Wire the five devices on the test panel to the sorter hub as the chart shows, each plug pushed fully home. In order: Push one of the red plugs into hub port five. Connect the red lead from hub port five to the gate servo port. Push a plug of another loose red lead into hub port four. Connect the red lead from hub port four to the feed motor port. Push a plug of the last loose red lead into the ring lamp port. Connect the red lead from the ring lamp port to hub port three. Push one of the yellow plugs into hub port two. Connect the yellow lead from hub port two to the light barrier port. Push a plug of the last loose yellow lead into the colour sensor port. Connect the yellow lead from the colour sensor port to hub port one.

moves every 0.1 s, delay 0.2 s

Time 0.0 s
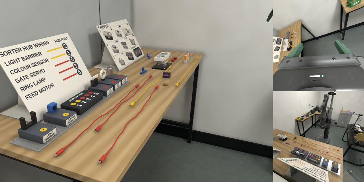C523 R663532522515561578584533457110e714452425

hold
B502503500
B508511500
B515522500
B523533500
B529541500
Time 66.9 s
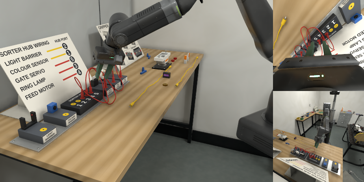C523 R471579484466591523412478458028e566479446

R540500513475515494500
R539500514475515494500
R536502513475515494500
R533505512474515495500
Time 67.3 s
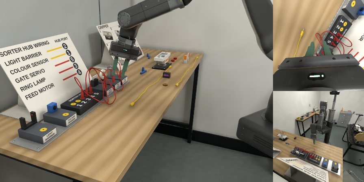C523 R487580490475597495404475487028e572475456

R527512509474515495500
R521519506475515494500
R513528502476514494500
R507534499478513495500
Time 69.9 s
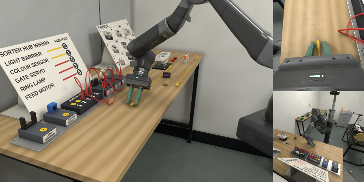C523 R499612488474576440409500540028e562496483

hold
hold
hold
R501492500
R501485500501499500500
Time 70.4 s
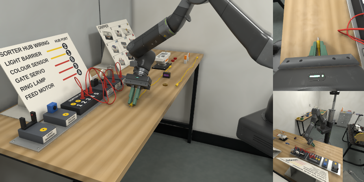C523 R499612488474576440409500540011e562496483

R502475500504498501500
R501468500507496502500
R500459501511493503500
R499456502516490503500
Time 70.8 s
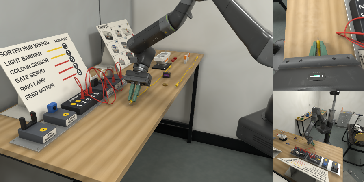C523 R499607488474577442408499539011e564492481

R497458502521488504500
R493463501523486505500
R486471500524486505500
R478479498525486505500
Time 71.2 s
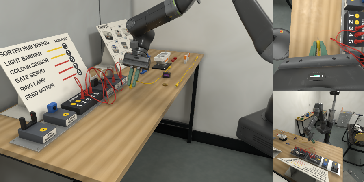C523 R499589489477587457404487525011e572480471

R470488495525486505500
R463494493525486506500
R459498492525486506500
R458499492525486506500
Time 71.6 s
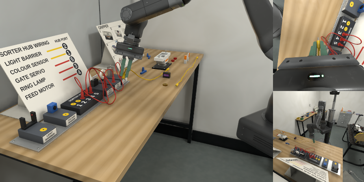C523 R489580489477596485403477497011e573475460

R458498491525486506500
R458499491525486506500
R457499491525485506500
R457499492524485506500
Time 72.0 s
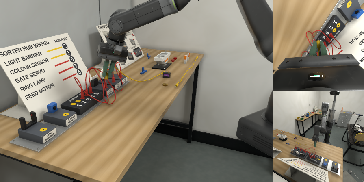C523 R471579486470594515408476468011e566480450

R461503492524486506500
R466509494524487506500
R474518495521488505500
R483525497517490504500
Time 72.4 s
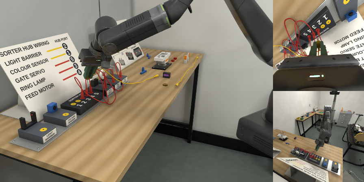C523 R453579482458582539419486443011e557488443

R491529498512492503500
R497528499508495503500
R500521500
R501513501501499500500
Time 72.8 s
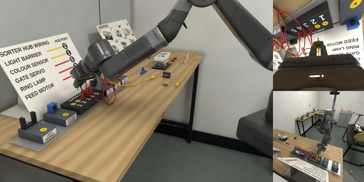C523 R444588480447568551429499429011e550497442

R502505501
hold
hold
R501499500
